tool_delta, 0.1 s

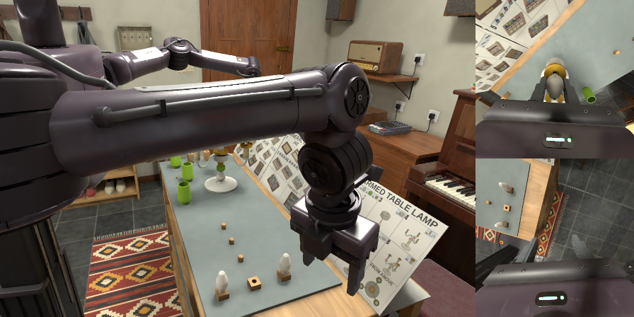R 149 344 342, 16 98 14, 67 0 -74, 68. L 46 417 1187, -2 100 2, -43 1 -90, 33. Base. Camera 714, 1 41 91, 100 -1 0

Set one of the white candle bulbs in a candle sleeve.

R500500500 L500501505500500500467 B500500500
